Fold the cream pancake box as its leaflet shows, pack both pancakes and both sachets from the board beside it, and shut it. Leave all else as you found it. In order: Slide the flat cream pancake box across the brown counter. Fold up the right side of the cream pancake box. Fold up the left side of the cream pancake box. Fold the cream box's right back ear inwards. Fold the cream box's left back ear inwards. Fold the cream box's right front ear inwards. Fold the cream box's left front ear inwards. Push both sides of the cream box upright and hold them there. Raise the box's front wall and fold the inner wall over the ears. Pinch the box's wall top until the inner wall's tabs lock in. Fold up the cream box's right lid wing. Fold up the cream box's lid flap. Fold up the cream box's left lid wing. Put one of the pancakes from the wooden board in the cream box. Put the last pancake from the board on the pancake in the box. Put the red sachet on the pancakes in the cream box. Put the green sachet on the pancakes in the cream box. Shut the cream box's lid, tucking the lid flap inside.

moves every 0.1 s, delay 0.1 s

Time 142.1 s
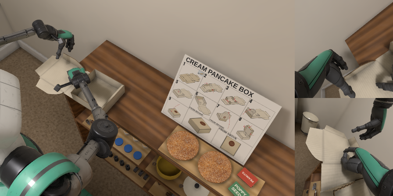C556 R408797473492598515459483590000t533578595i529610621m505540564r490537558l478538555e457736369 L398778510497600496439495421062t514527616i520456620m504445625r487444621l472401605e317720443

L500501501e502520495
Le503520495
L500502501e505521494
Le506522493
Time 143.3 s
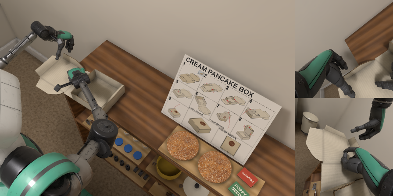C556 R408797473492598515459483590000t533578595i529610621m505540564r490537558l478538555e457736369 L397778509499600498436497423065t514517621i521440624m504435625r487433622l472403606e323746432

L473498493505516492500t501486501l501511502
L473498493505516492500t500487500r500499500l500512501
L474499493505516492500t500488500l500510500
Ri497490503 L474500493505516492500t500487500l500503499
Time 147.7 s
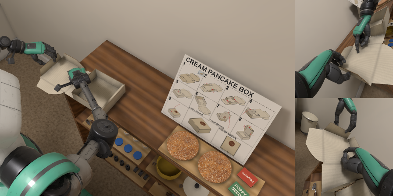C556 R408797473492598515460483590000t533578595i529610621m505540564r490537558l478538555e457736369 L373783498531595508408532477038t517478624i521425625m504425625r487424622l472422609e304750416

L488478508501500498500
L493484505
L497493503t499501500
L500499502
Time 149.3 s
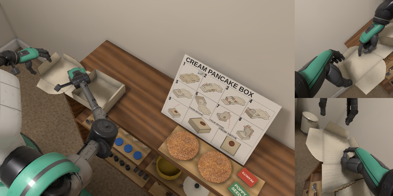C556 R408797473492598515460483590000t533578595i529610621m505540564r490537558l478538555e457736369 L372774479518597518433525430075t515498624i521409625m504409625r487408622l472407608e294754392

L501512479499486501500
L498523478501490500500
L495534482504495498500e503505459
L494541488506499497500
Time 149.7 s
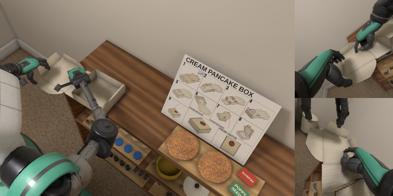C556 R408797473492598515460483590000t533578595i529610621m505540564r490537558l478538555e457736369 L372783470516596523445528421075t515498624i521409625m504409625r487408622l472406608e297758377

Ri499491503 L495540494507500496500
L499532500507500496500
L507518511504500497500
L513505520
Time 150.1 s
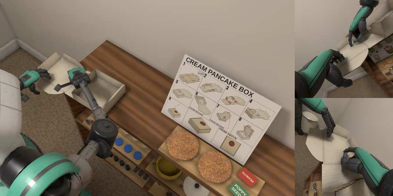C556 R408797473492598515460483590000t533578595i529610621m505540564r490537558l478538555e457736369 L371796469521593531447537424075t515498624i521409625m504409625r487408622l472406608e298758368

L510495516498500501500
L504491506496500503500
L501488502495500503500
L502488503495500503500t500497501
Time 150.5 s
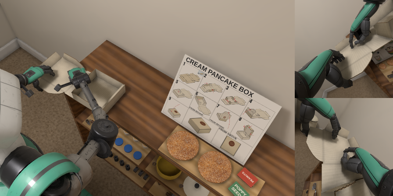C556 R408797473492598515460483590000t533578595i529610621m505540564r490537558l478538555e457736369 L374793474518595527446533422077t515501624i521409625m504409625r487408622l472406608e300761376

L503488505495500503500t500496501
L504488506495500503500
L505488507495500503500t501492501
Ri500489503 L506488508495500503500t502491501
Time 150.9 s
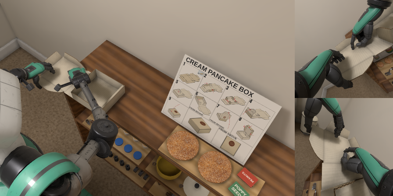C556 R408797473492599515460483590000t533578595i528611621m505540564r490537558l478538555e457736369 L375789475514597520445525420080t514504624i521409625m504409625r487408622l472406608e301761383

L507490509495500503500t502489501
L508492510496500502500t502489501
Ri500488504 L509493511497500502500t503488501
Ri501487504 L509495512497500502500t503488501
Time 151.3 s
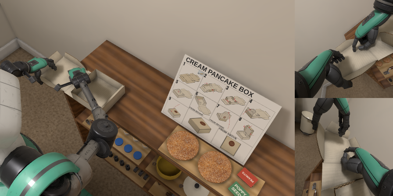C556 R408797473492599515460483590000t533578595i527612620m505540564r490537558l478538555e457736370 L377786478511598515444519419079t513502624i521409625m504409625r487408622l472406608e302761390

L509498512496500502500t504487501
L509500512497500502500
Ri501486504 L508501512497500502500
Ri501486505 L508502512497500502500
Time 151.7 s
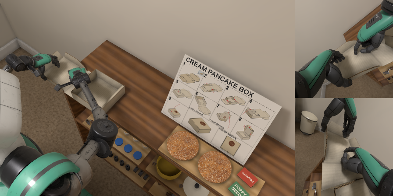C556 R408797473492599515460483590000t533578595i528612620m505540564r490537558l478538555e457736370 L380785483507599510443512419074t515498624i521409625m504409625r487408622l472406608e306761400

L508504512t502491501
Ri502485505 L507506511
L507508510t502492501
L506510509
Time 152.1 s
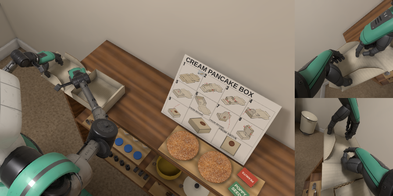C556 R408797473492599515460483590000t533578595i529611621m505540564r490537558l478538555e457736370 L383787487505600508443510418071t516495625i521409625m504409625r487408622l472406608e310761405

L505511508t501495500
L505512507
L504513505t500497500
Ri501485504 L502513503
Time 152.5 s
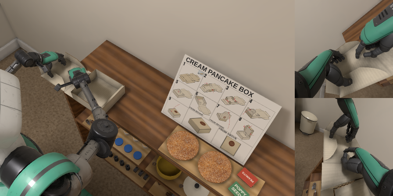C556 R408797473492599515461483590000t533578595i529611621m505540564r490537558l478538555e457736370 L385791490505600508443510418073t516496624i521409625m504409625r487408622l472406608e312761406

L501510502t500496501
hold
Ri501485504
hold
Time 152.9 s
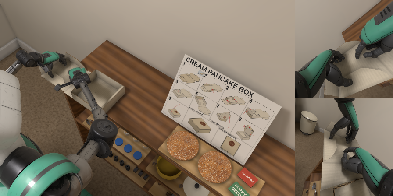C556 R408797473492599515461483590000t533578595i529611621m505540564r490537558l478538555e457736370 L386791490505600508443509418074t516498625i521409625m504409625r487408622l472406608e312761407

Ri501484504
Lt500495500
hold
L499507499
L495497494
L492486489
L489484485502500498500t499500500
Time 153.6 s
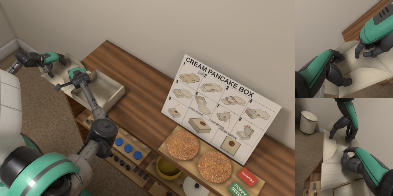C556 R408797473492598515461483590000t533578595i529610621m505540564r490537558l478538555e457736370 L384789488505600508443509418070t516493625i521409625m504409625r487408622l472406608e310761405

Ri500485504 L488489482503500498500t499502500
R501505496 L487496482504500498500t499503500
R501501496 L488497483504500497500t500504500
R501495497 L490483487
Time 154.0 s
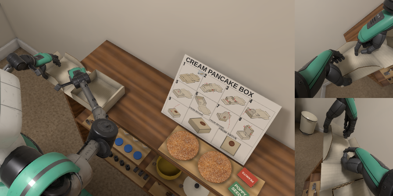C556 R408797473492599515460483590000t533578595i530609622m505540564r490537558l478538555e457736369 L380785482508599512444514419071t515495625i521409625m504409625r487408622l472406608e305761398

R501488498i499488503 L491466494
R501477499i498492502 L490461508498502502500
R500465500i499505499 L488464520496505503500
R500456500i499510498e514475505 L487467528494506504500
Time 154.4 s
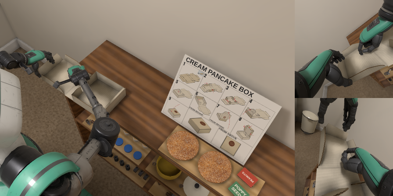C556 R409789472494599513460486590000t533578595i529595625m505540564r490537558l478538555e461732370 L375772481508599512442515420074t515498625i521409625m504409625r487408622l472406608e301756402

R502451499i500511497e517467505 L487471530494506504500
R512455490499502500500i500509497e524473497 L492482519
R524464480498504500500e532482487 L497494506
R533475473497506499500 L500499500500500500500
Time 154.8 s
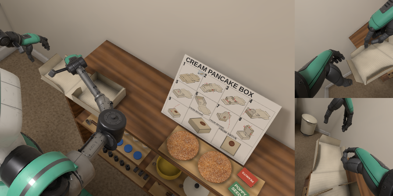C556 R412770470495599512462487591000t533578595i528608622m505540564r490537558l478538555e471721368 L371763491505600505436507423074t515498625i521409625m504409625r487408622l472406608e301749413

R538482469497507499500
R540486468497507499500
R537488470497507500500
R523493481
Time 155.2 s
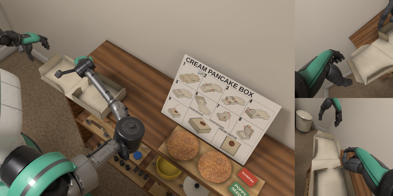C556 R428762456497600510471490595000t533578595i528610621m505540564r490537558l478538555e486718356 L371762491505600505436507423074t515498625i521409625m504409625r487408622l472406608e301749413

R509498493
hold
R500501501499500499500
hold
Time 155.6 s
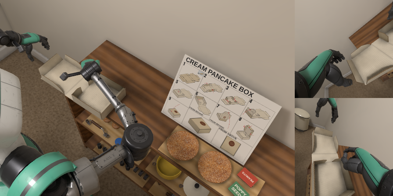C556 R432761453497600508473491596000t533578595i528610621m505540564r490537558l478538555e487718355 L371762491505600505436507423074t515498625i521409625m504409625r487408622l472406608e301749413

L500500499
hold
Rt500492510i499504498m500500505r500500501
Rt499464528i497510494m500508528r500500516l501499504
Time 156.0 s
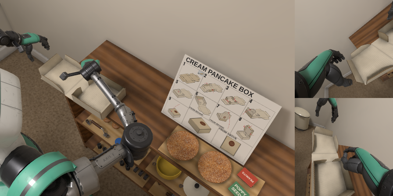C556 R432761453498600508473492596000t533578595i528610621m505540564r490537558l478538555e487718355 L371763491505600505436507423074t515498625i521409625m504409625r487408622l472406608e301749413

Rt490418527i495516489m499538548r498520547l500503530
Rt485402503i494515488m498573540r495566553l495536550
Rt489427488i496510492m499580514r497592525l490580529
Rt491461481m500552495r500571498l490580499
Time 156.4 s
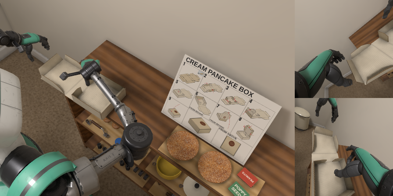C556 R432761453498600508473492596096t522488622i522627609m504594617r486578616l474555601e487718355 L371763491505600505436507423074t515498625i521409625m504409625r487408622l472406608e301749413

Rm500522492r502532488l496546482
Rt496495495r501509494l501516486
Rt500498499r500503498l502506492
Rl501504495
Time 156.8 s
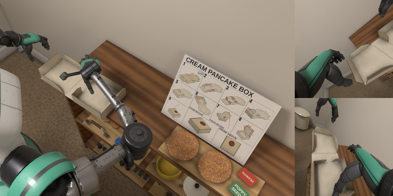C556 R432761453498600508473492596096t515464608i521630607m504630608r488630605l469622587e487718355 L371763491505600505436507423074t515498625i521409625m504409625r487408622l472406608e301749413

R502500498500502500500t497500499
R515501490500508501500t498500499
R529503481499515501500t499500499
R537505477499518501500t501500499
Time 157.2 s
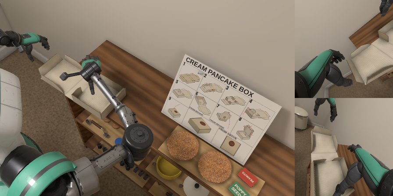C556 R436762450498600508481492598096t514464607i521630607m504630608r487631604l469625583e491719350 L371763491505600505436507423074t515498625i521409625m504409625r487408622l472406608e301749413

R537505476499518500500
R537504477499519500500
R536504477499519501500
R536504477499518501500
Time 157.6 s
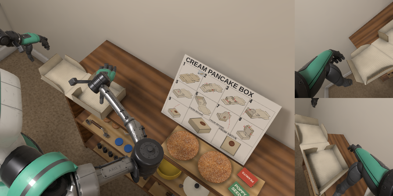C556 R450763441499600508505492600096t515464606i521630607m504630608r487631604l469625583e496720341 L371763491505600505436507423074t515498625i521409625m504409625r487408622l472406608e301749413

R537505477498518500500
R537505477498519500500e509497477
R537504477499519500500
R536504477499518500500
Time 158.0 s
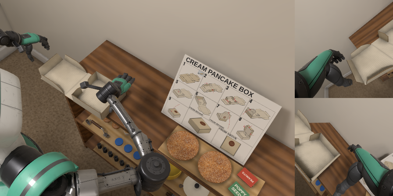C556 R466766431500600506533494594096t515464606i521630607m504630608r487631604l469625583e500721329 L371763491505600505436507423074t515498625i521409625m504409625r487408622l472406608e301749413

R536505477498518501500
R536505477498518501500
R537504477499518500500e504496480
R537504477499518500500e503495482
